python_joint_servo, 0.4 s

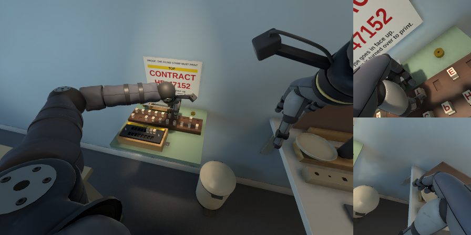R joints 117 27 -80 120 -95 99 -89, 424 -38 1128, 0 0 -100, 100 0 0, 96, tips 15 -12 123, 21 106 124, 4 106 125, -13 107 122, -28 104 102. L joints 74 61 -83 102 47 -67 68, 593 330 862, 0 -1 -100, -95 -31 0, 11, tips 15 -29 125, 15 -66 126, 6 -43 74, -10 -40 66, -22 -39 60. Torso joints 636. Camera 121 43 1352, 62 38 -69, 52 -85 0
right.servo_j([2.050, 0.479, -1.398, 2.090, -1.653, 1.727, -1.551])
right.gripper.move(0.096)
right.move_thumb(0.015, -0.012, 0.123)
right.move_index(0.021, 0.106, 0.124)
right.move_middle(0.004, 0.106, 0.125)
right.move_ring(-0.013, 0.107, 0.122)
right.move_little(-0.028, 0.104, 0.102)
left.servo_j([1.296, 1.056, -1.455, 1.779, 0.822, -1.174, 1.188])
left.gripper.move(0.011)
left.move_thumb(0.015, -0.029, 0.125)
left.move_index(0.015, -0.066, 0.126)
left.move_middle(0.006, -0.043, 0.074)
left.move_ring(-0.010, -0.040, 0.066)
left.move_little(-0.022, -0.039, 0.060)
torso.move(0.636)

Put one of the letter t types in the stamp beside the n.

left.servo_j([1.270, 1.049, -1.464, 1.768, 0.794, -1.157, 1.200])
left.gripper.move(0.002)
left.move_thumb(0.015, -0.035, 0.125)
left.move_index(0.016, -0.058, 0.126)
left.move_middle(0.006, -0.044, 0.073)
left.move_little(-0.021, -0.039, 0.060)
